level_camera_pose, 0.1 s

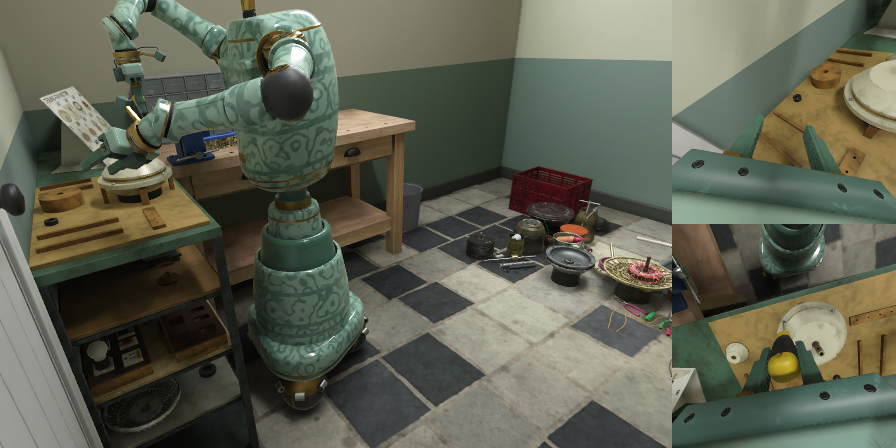R -573 168 1223, 2 100 0, 51 -1 -86, 32. L -534 244 883, -88 47 12, 34 41 85, 56. Base. Camera 1237, -2 42 91, 100 5 0
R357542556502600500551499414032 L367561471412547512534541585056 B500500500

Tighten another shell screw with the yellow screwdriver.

R357541556502600502557500418000 L366561471412547512534541585056
